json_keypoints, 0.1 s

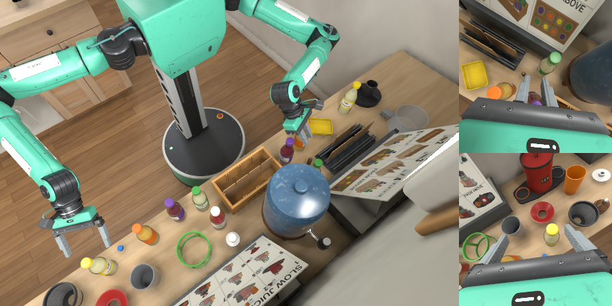R 520 -668 246, 64 -28 -71, -43 -90 -3, 110. L 658 118 230, 52 18 -84, 33 -94 0, 22. Camera 910 -379 1055, -41 26 -88, 61 79 -5
{"right": {"points": [442.3, -634.6, 331.7, 547.1, -609.1, 248.0, 491.9, -726.7, 244.0]}, "left": {"points": [596.0, 95.9, 330.4, 664.9, 97.9, 230.0, 650.8, 137.5, 229.9]}}

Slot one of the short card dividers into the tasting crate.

{"right": {"points": [442.6, -634.4, 331.4, 547.4, -608.9, 247.8, 492.1, -726.5, 243.7]}, "left": {"points": [609.5, 105.3, 328.3, 678.1, 117.7, 228.0, 656.2, 157.0, 228.0]}}
